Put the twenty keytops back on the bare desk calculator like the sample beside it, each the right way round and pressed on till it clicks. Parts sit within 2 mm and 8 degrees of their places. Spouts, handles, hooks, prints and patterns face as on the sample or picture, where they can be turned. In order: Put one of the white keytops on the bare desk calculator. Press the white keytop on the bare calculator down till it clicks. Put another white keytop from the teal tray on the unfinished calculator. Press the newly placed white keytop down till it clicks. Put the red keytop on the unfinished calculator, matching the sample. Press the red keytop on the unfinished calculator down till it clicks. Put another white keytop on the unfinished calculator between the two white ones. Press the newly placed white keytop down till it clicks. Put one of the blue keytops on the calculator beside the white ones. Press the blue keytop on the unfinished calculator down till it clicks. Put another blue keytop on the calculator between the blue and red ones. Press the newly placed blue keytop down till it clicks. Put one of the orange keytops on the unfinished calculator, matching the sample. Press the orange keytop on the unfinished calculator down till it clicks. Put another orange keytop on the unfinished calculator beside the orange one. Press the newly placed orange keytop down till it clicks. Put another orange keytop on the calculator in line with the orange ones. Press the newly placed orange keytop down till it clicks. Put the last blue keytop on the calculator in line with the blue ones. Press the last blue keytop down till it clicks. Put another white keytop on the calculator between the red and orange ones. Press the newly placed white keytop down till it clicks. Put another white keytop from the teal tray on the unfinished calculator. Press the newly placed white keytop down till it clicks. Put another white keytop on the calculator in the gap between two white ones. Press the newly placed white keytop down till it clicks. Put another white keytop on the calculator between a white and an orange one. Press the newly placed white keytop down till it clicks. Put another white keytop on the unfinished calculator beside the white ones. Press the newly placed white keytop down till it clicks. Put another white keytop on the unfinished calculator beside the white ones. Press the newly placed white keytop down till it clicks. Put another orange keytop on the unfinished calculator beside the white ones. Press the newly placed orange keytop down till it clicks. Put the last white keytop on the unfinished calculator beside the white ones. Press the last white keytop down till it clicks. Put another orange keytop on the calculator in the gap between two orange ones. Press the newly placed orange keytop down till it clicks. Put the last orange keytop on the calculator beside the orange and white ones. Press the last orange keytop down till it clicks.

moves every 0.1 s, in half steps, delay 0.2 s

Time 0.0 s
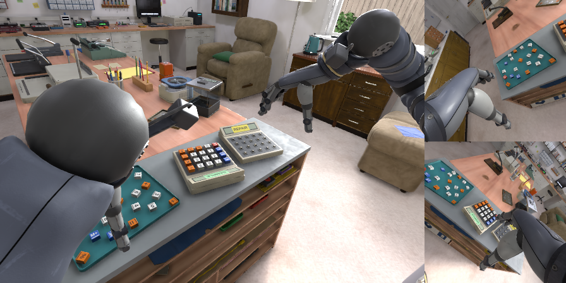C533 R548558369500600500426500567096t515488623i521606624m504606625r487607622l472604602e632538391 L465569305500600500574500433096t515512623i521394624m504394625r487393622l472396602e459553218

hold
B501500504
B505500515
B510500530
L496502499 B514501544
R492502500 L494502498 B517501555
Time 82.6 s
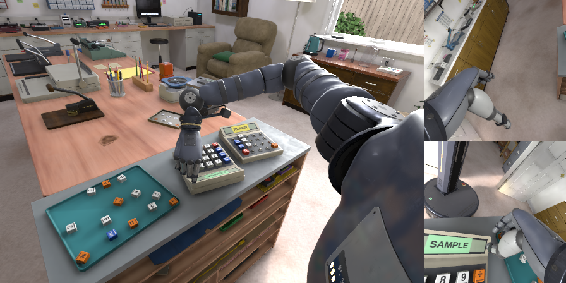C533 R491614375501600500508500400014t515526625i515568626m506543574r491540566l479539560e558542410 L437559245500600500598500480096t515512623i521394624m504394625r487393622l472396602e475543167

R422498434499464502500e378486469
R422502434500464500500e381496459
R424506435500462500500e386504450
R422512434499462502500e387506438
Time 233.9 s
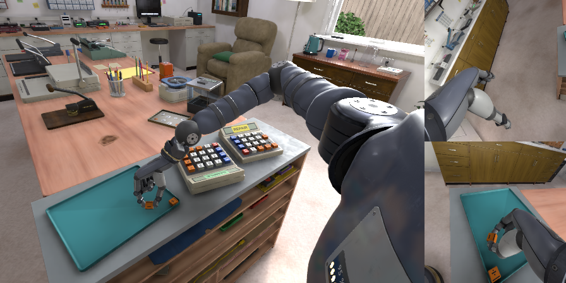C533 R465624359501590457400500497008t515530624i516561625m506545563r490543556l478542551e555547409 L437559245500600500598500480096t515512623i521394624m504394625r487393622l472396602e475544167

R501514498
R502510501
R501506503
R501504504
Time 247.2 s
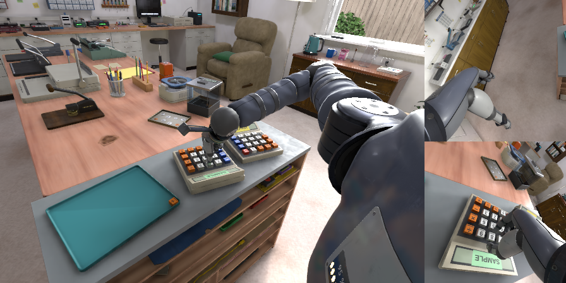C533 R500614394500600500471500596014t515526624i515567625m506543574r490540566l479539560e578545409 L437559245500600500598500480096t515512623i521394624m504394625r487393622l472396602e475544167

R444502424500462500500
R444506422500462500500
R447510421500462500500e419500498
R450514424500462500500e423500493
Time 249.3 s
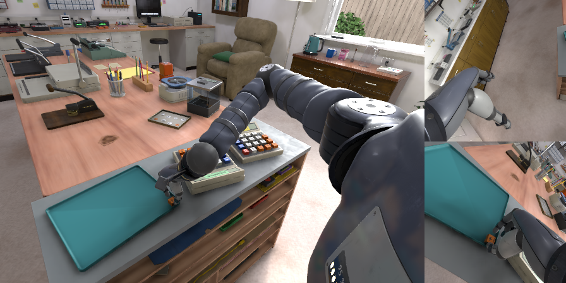C533 R478626369500600500428500569014t515526624i515567625m506543574r490540566l479539560e547549408 L437559245500600500598500480096t515512623i521394624m504394625r487393622l472396602e475544167

R501502498
R506506495
R503510499t500503500i500497500
R500508500t500504500i500496500
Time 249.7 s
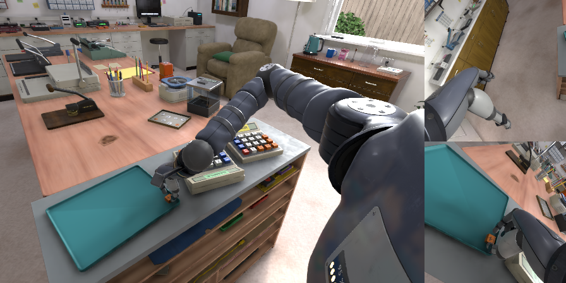C533 R477626370500600500428500569014t515526624i515567625m506543574r490540566l479539560e547549408 L437559245500600500598500480096t515512623i521394624m504394625r487393622l472396602e475544167

R500506500
Rt500504500i500496500
Ri501496500
R501496498t500499500i500499500
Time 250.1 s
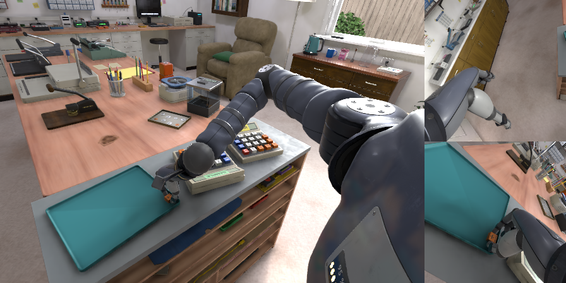C533 R477628370500600500428500569009t515530624i515564625m506543574r490540566l479539560e546550408 L437559245500600500598500480096t515512623i521394624m504394625r487393622l472396602e475544167

R500492500500502500500t500504498i501495498m500500499r500500499l500500499
R500478500500510500500t501510497i501490497m500500497r500500497l500500497
R501466503500518500500t501514496i502488496
R507456511500528500500m500500497r500500497e496482501
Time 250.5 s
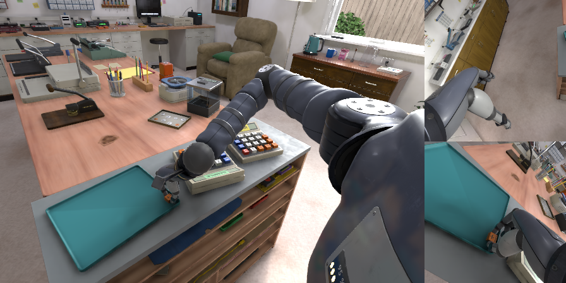C533 R477627370500600500429500570008t515530624i516562625m506543574r490540566l479539559e546549408 L437559245500600500598500480096t515512623i521394624m504394625r487393622l472396602e475544167

R518450524500534500500i502488496m500500497r500500497l501501497
R535456549500536500500m500500497
R550468570501538498500m500500497r500500497
R558484577501538498500m500500497r500500497l500500498
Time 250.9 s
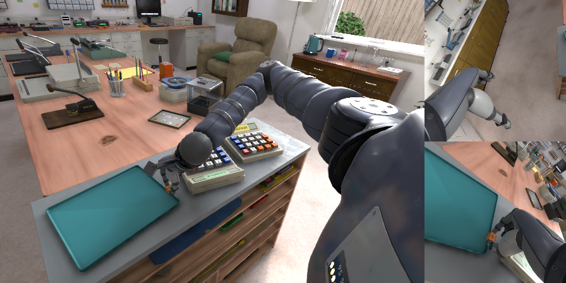C533 R479617374499600500445500584006t515531624i516562625m506543570r490540562l479540556e550546409 L436559245500600500598500480096t515512623i521394624m504394625r487393622l472396602e475544167

R558496577500536500500
R558502577500536500500m500500497r500501497l500500498
R559500575500536500500
R559500573500536500500
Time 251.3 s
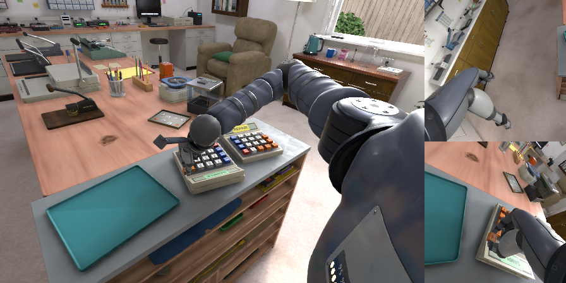C533 R493614392500600500474500597007t515531624i516561625m507544566r490540559l479540553e566545410 L437559245500600500598500480096t515512623i521394624m504394625r487393622l472396602e475544167

R559500573501538498500t502513496m500501498r500501499l500501499
R559500573501538498500
R560500571500536500500
R560500569500536500500m500501499r499501499l500501499e553504485
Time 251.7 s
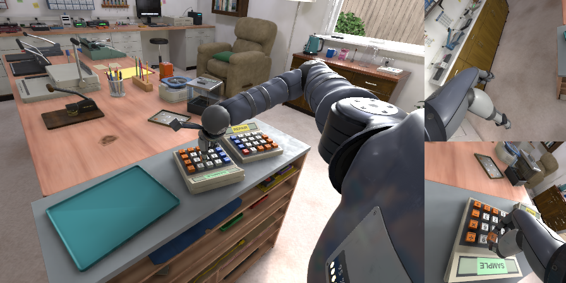C533 R506614408500600499502501600007t515531624i516562625m507544564r490541557l478541552e580545408 L437559245500600500598500480096t515512623i521394624m504394625r487393622l472396602e475544167

R561500567500536500500e546506485
R561500567503536499500e542506486
R563500568503536499500
R562500565500538500500
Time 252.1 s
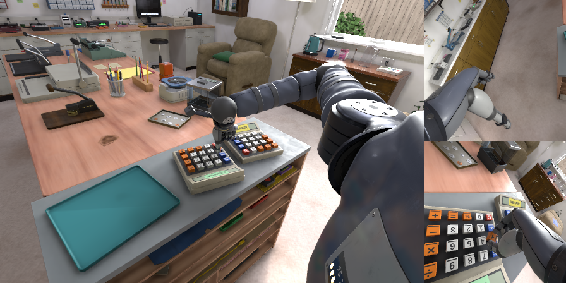C533 R520614423500600500529500596007t516531624i516562625m507545563r490542556l478542551e591546405 L437559245500600500598500480096t515512623i521394624m504394625r487393622l472396602e475544167

R562500563500538500500
R565500562500536500500
R565500562501536498500
R565498562501536498500
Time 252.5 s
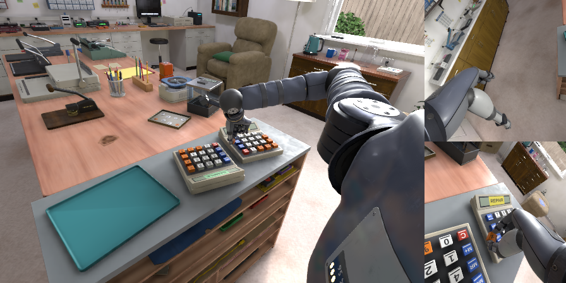C533 R532614435500600500551501586007t516531624i516562625m507545563r490542556l478542551e597546403 L437559245500600500598500480096t515512623i521394624m504394625r487393622l472396602e475544167

R565498560500536500500e515506492
R566500558502538501500e513508493
R566500558502538501500e505506497
R566500556501536498500e500502500
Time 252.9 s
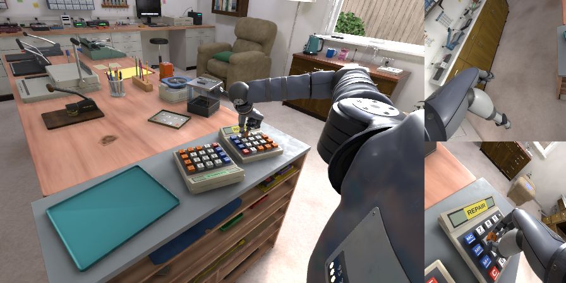C533 R548614450499600500575501566007t516531624i516562625m507545563r490542556l478542551e600546401 L437559245500600500598500480096t515512623i521394624m504394625r487393622l472396602e475544167

R563500553501534498500
R548500540500530500500
R530500524500524500500
R514498510503514499500
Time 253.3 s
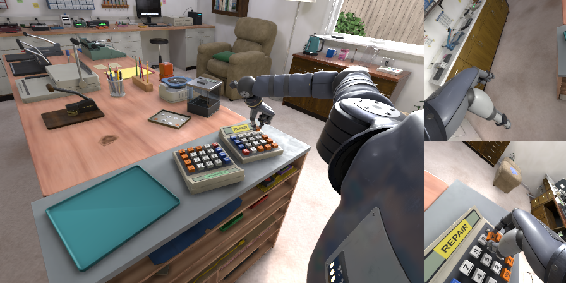C533 R561614461500600499590501545007t516531624i516562625m507545563r490542556l478542551e600547401 L437559245500600500598500480096t515512623i521394624m504394625r487393622l472396602e475544167

hold
hold
hold
R502512501495502509500
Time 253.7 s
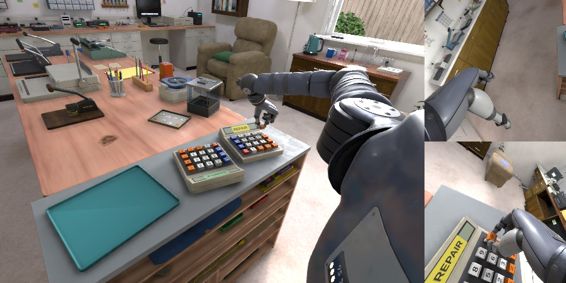C533 R563614462500600500592500539007t516531624i516562625m507545563r490542556l478542551e599547402 L437559245500600500598500480096t515512623i521394624m504394625r487393622l472396602e475544167

R504522501492502519500
R506524502492502520500
R506520500492502519500
R504516501
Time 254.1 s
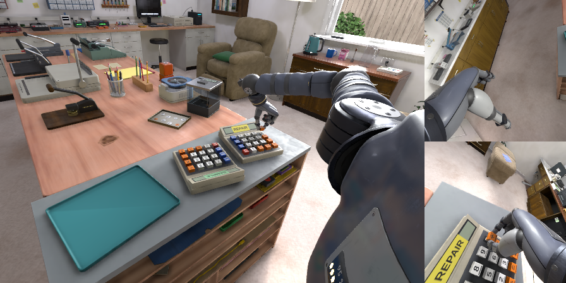C533 R563618462490599496592511537007t516531624i516562625m507545563r490542556l478542551e601547401 L437559245500600500598500480096t515512623i521394624m504394625r487393622l472396602e475544167

R500512500499500504500t501509498i501491498r500501500
R498508499t500503499i500497499
R500504500t500499500i500501500r500499500
R502500501t500498500i500502500r500499500
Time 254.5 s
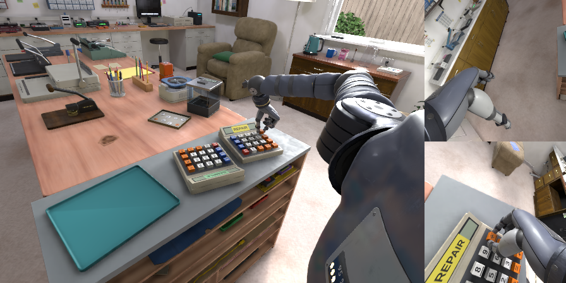C533 R563620462485599494592516537008t516531624i516562625m507545563r490542556l478542551e602548400 L437559245500600500598500480096t515512623i521394624m504394625r487393622l472396602e475544167

R502498501t500498500
R498490499503500490500i500501500
R497482497508500481500
R503482499510500476500t500499500i500501500m500499503r500499502l500499502
